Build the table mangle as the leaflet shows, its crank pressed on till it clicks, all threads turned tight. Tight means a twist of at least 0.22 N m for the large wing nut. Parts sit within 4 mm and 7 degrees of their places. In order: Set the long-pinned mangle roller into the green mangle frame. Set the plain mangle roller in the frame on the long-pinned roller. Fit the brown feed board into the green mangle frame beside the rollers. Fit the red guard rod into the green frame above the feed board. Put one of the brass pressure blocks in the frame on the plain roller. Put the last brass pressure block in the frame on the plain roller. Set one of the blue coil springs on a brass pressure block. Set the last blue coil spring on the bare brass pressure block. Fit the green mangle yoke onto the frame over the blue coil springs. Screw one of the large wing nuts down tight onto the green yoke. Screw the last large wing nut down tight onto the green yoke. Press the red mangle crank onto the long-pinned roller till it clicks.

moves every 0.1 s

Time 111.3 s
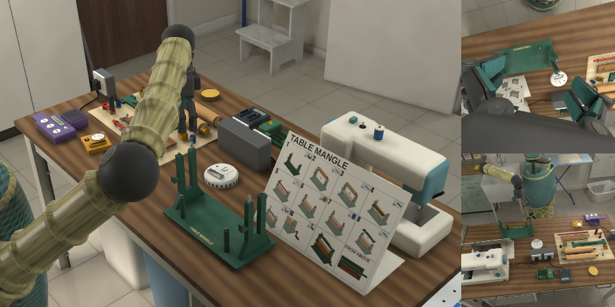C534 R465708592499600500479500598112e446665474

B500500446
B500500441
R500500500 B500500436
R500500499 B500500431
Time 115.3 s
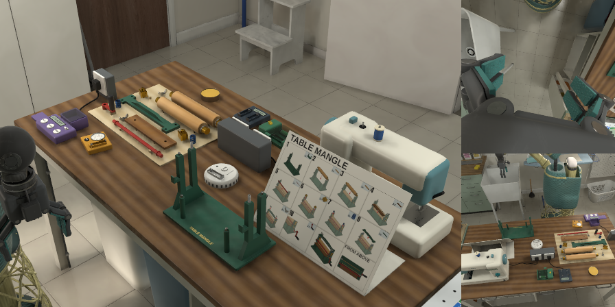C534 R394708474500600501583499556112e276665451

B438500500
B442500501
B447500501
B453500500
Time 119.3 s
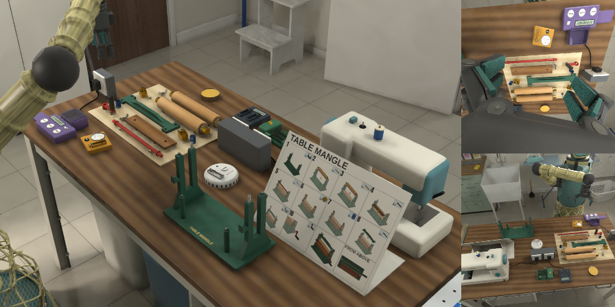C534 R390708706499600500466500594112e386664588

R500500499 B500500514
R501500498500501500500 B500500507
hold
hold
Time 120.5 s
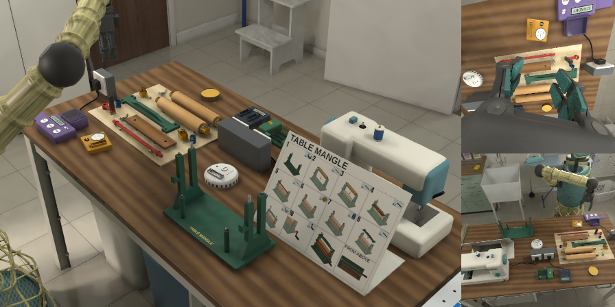C534 R392713715499600500473500596063e388667597

R536536529500519499500e507516529
R537538531500521499500e506517531
R537538531501520499500e505518532
R538538530501520499500e504521533
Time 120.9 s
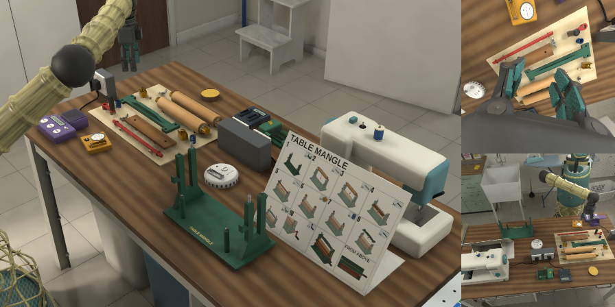C534 R410731729499600500506500600057e391674611

R538538530501521499500e504523535
R538538530500521499500e503525537
R537537530501520499500e502528538
R537537531501520499500e500532539
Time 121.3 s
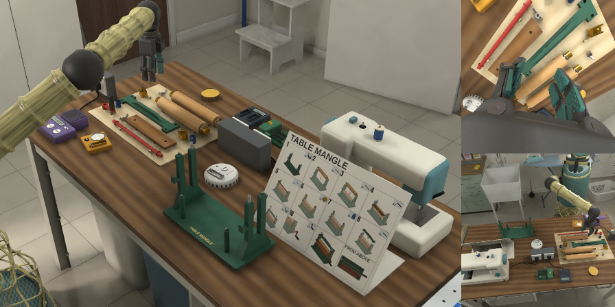C534 R427748743499600500537501593057e392686628

R538538530500521499500e498536542
R538538531500521499500e495541545
R537537530501520498500e493544546
R532533526501518498500e490544544
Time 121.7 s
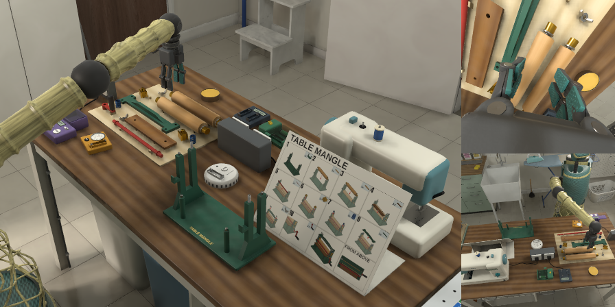C534 R443765756499600500564501577057e390705648

R527527522501515499500
R519518516500510499500
R511511510500506498500
R504504504
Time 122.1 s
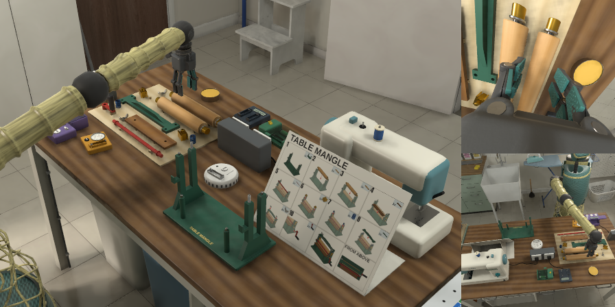C534 R452774763499600500576501565057e384721664

hold
hold
R500500500500500500500
R501500500
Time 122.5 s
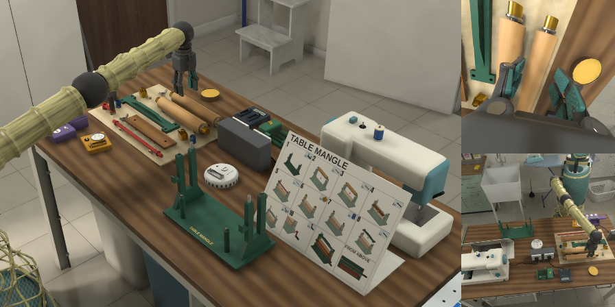C534 R452774763500600500576500565057e384722664

R503502497
R507505492
R513510484
R517515478
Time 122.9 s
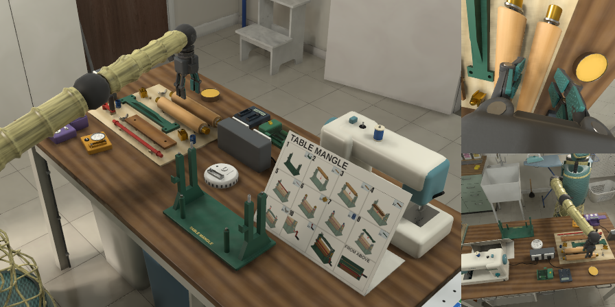C534 R455776761500600500576500565057e387721661

R518517478
R515518482
R508520490
R503520496e507509494
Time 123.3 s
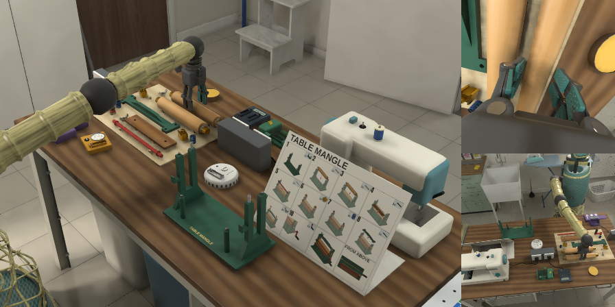C534 R462786752500600500576500565057e393722654

R500517500
R500512500
R500506500
R500502500
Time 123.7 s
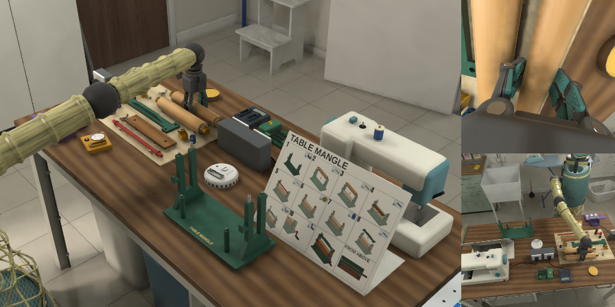C534 R462791752500600500576500565057e394725653

hold
R499499500500500500460
R500499500500500500460
R500500500500500500460
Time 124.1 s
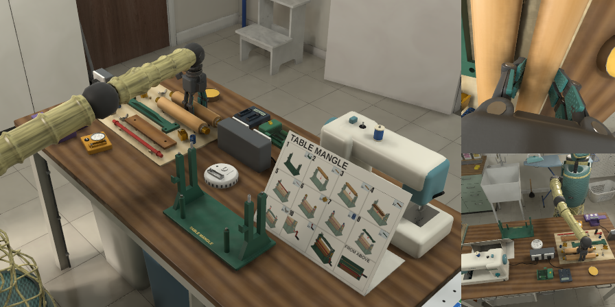C534 R462791752500600500576500565049e394725653

R500500500500500500460
R500500500500500500490
R500500500500500500490
R500500500500500500490
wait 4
R500493500
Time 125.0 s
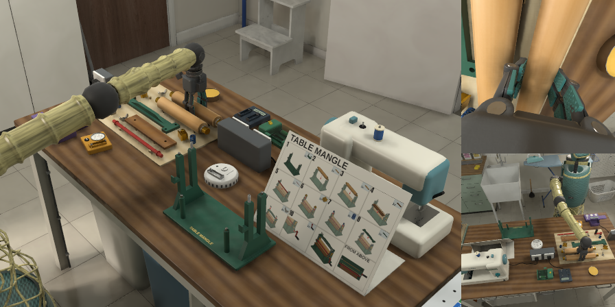C534 R462791752500600500576500565049e394725653

R500484500
R499472500
R499461499
R500451495
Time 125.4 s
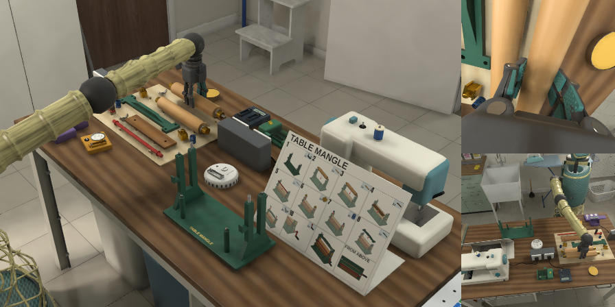C534 R462778751500600500576500565049e392720654

R501448490e497477492
R502456480e506474478
R504469469
R507476454
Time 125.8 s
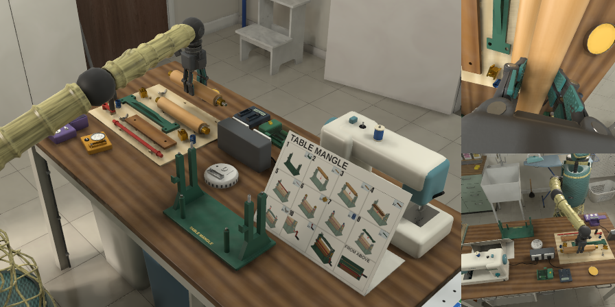C534 R464762741500600500576500565049e394708644

R509478444
R509479439e516471436
R509481439e513476437
R509482438e510478440
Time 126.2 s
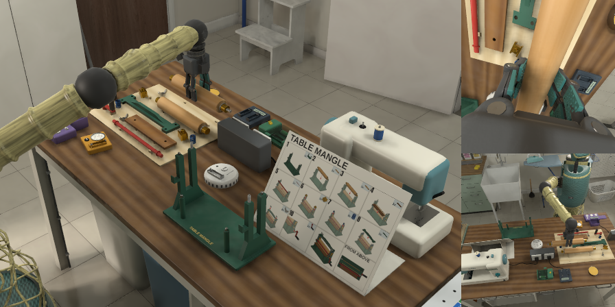C534 R468754715500600500576500565049e401694617

R509482438e506481442
R509483438e503484444
R509483438499499501500e501487445
R509483438e499488447
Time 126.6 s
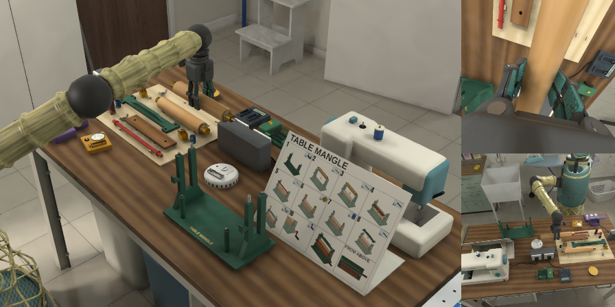C534 R471748691500600500576500565049e403687591

R509483438500500500500e497489448
R509483439500500500500e495492449
R509483439e494495451
R509483439e493496453
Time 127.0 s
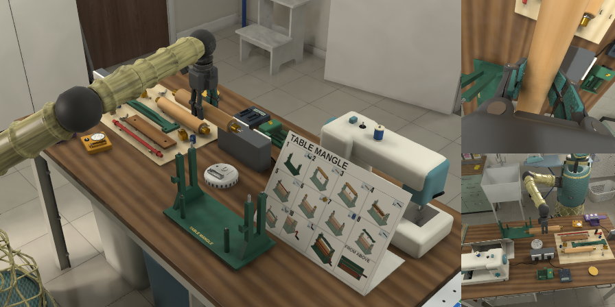C534 R476740660500600501575500566049e401683568

R509483438e492497455
R509482438e491498456
R509483439e490500458
R509483439e489501460
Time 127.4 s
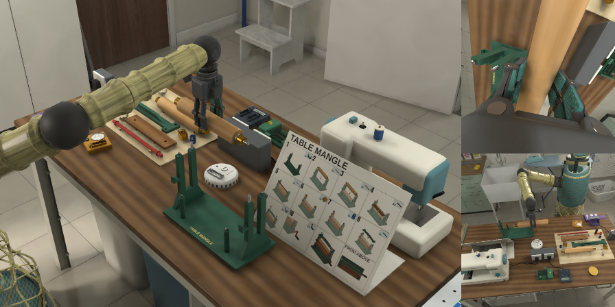C534 R480733633500600501575500566049e397682548

R509483439e489502462
R508483439e488503464
R508484439e488504467
R509484439499499500500e488504469
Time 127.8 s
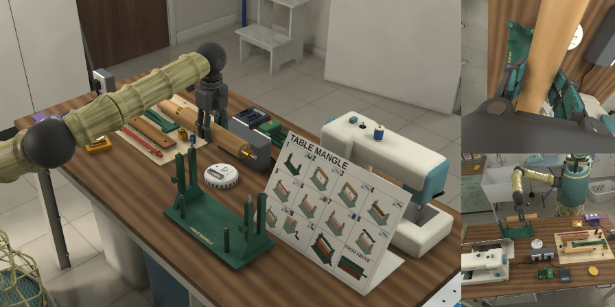C534 R483727609500600501575500566049e392684532

R509488441e489505471
R507501450e492509473
R505518462
R504532478
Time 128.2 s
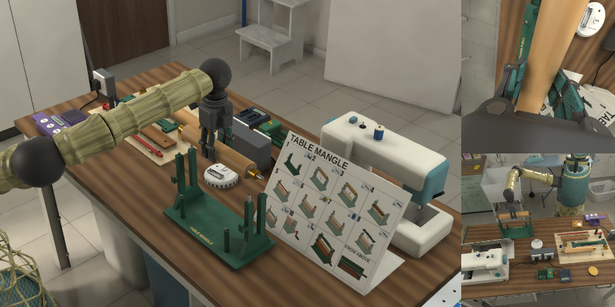C534 R486729587500600500575500567049e388688520

R501538491
R499531498500500500500e502514491
R499518500
R499507500
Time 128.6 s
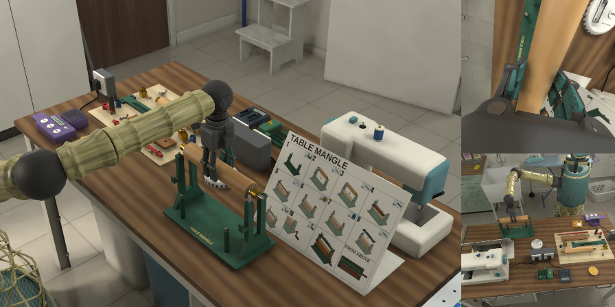C534 R487743585500600500575500567049e389694515

hold
hold
hold
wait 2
R499496502
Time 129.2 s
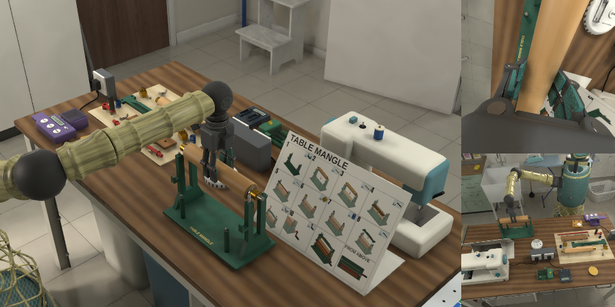C534 R487744584500600500575500566049e389694515

hold
R498496502
hold
R499497501
hold
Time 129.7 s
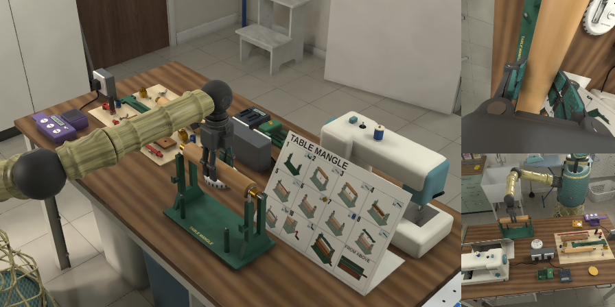C534 R487743585500600500575500566049e389693516

R499500501
R499505501
R500508501
R500510501
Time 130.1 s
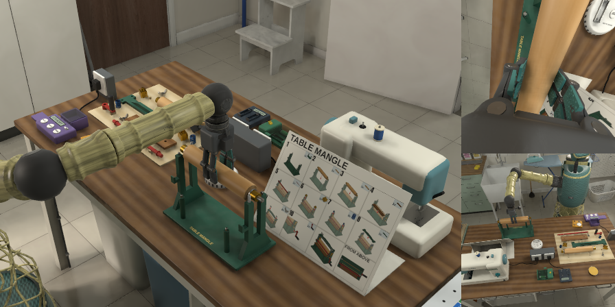C534 R487746585500600500575500566049e389694515

R499507501
R498502501
hold
hold
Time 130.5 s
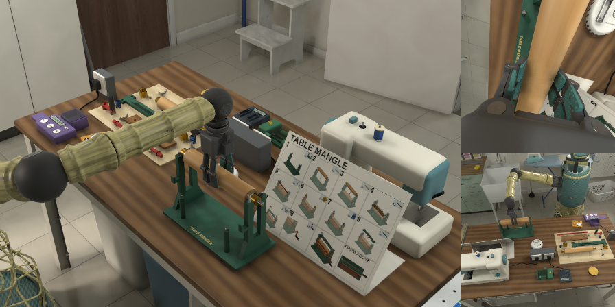C534 R487749585500600500575500566049e389695515

hold
R500504500
R500513500
R499525500e503512494
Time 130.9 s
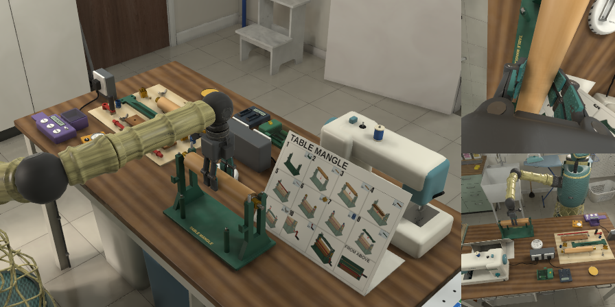C534 R487754585500600500575500566049e390696515

R499534500e504515493
R499539500e504515494
R499538501e504514496
R499530501
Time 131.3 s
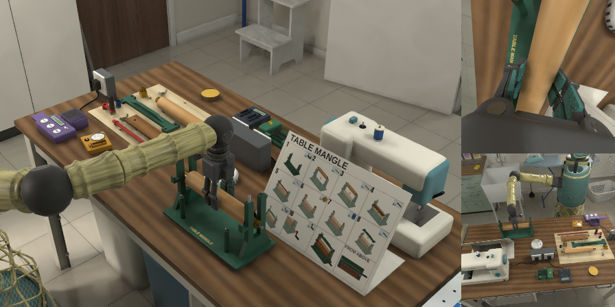C534 R487772585500600500575500566049e392703512

R499521501
R498513501
R498509501
R499504500
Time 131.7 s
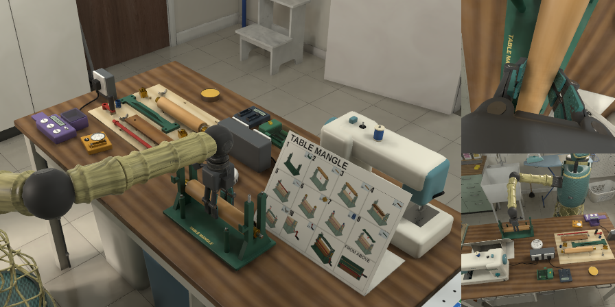C534 R486778585500600500575500566049e392705512

hold
hold
hold
R499499501500500500510
hold
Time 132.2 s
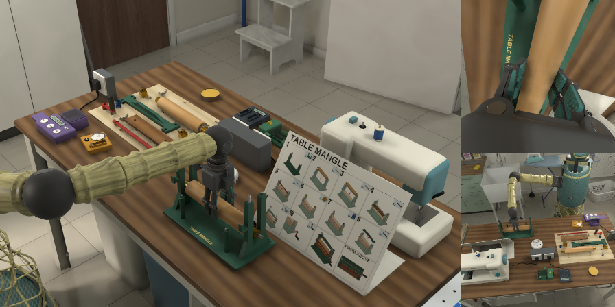C534 R487778585500600500575500566055e392705512

hold
hold
hold
hold
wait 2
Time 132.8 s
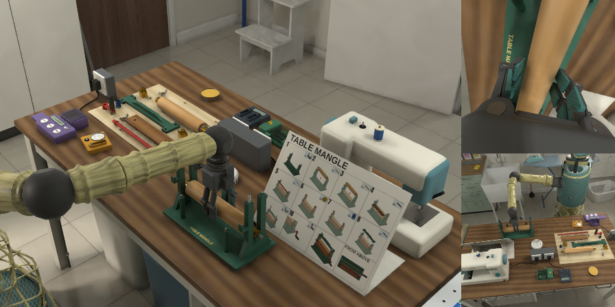C534 R486778585500600500575500566059e392705512

R500500500
hold
R500500500
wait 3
R499493501
R499484500
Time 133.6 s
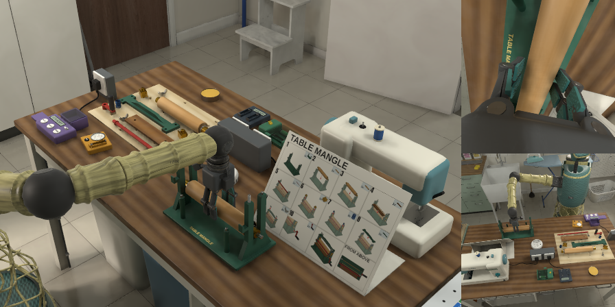C534 R487778585500600500575500566059e392704512

R499473500e497493500
R499463502e497491502
R498452506e496484506
R496445512500500500505e497480511
